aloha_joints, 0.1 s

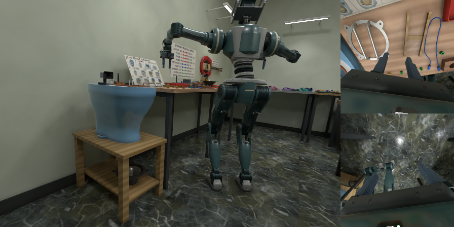R joints 57 66 -39 126 92 -114 55, 346 -298 1023, -1 0 -100, 0 -100 0, 110. L joints 77 116 -80 108 95 -87 18, 231 573 975, -1 0 -100, 42 -91 0, 48. Torso joints 394. Base. Camera -1326 582 846, 98 -4 -18, -3 -100 5
[1.348, 2.018, -1.398, 1.891, 1.653, -1.519, 0.311, 0.43, 0.996, 1.160, -0.676, 2.202, 1.607, -1.993, 0.953, 1.00, 0.394, 0.000, 0.000, 0.000]

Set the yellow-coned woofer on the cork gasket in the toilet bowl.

[1.332, 1.865, -1.351, 1.864, 1.634, -1.539, 0.395, 0.43, 0.996, 1.160, -0.675, 2.202, 1.608, -1.993, 0.953, 1.00, 0.394, 0.000, 0.000, 0.000]
